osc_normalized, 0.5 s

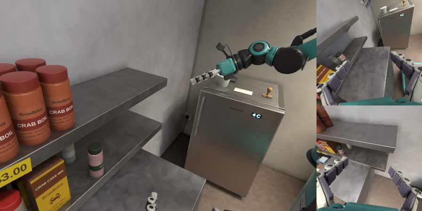R 566 -174 296, 78 32 -54, 22 -95 -24, 116. L 399 272 199, 45 -81 -38, -89 -41 -17, 116. Camera 352 526 549, 40 -79 -46, -87 -49 9

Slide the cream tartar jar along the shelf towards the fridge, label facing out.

[0.000, 0.001, -0.273, 0.000, 0.000, 0.000, -1.00, 0.001, -0.002, -0.269, 0.000, 0.000, 0.000, -1.00]
